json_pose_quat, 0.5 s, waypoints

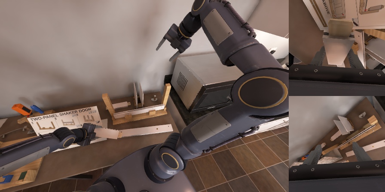R 430 -373 1365, 50 21 -84, -63 -58 -52, 80. L 389 113 974, 28 -39 -88, 64 -61 47, 57. Base. Head -29 49. Camera 41 -37 1598, 58 -32 -75, -48 -88 0
{"right": {"position": [0.430, -0.373, 1.365], "rotation": [0.209, -0.868, 0.409, -0.190], "gripper": 0.080}, "left": {"position": [0.389, 0.113, 0.974], "rotation": [0.241, 0.895, 0.372, 0.055], "gripper": 0.057}, "base": [0.000, 0.000, 0.000], "head": [-0.500, 0.850]}

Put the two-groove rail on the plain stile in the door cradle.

{"right": {"position": [0.429, -0.374, 1.365], "rotation": [0.210, -0.868, 0.409, -0.190]}, "left": {"position": [0.436, -0.001, 1.045], "rotation": [0.165, 0.925, 0.179, 0.291], "gripper": 0.047}, "head": [-0.500, 0.849]}
